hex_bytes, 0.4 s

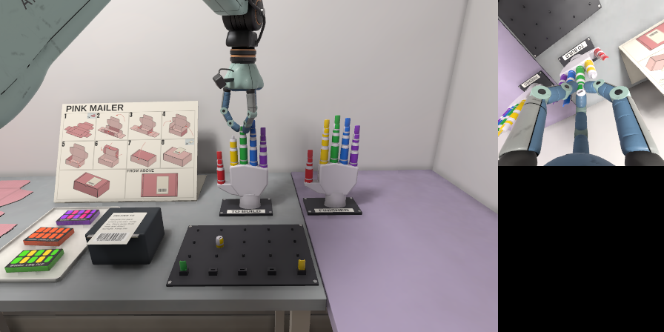R -19 172 718, -3 100 0, -45 -2 89, 10, tips 0 -14 146, 11 7 145, -10 6 146. Base. Camera 400, -1 36 93, 100 3 0

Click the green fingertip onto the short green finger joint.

8028057FC800800800DD58006EB86D9368A989F6C78B88AF800800800
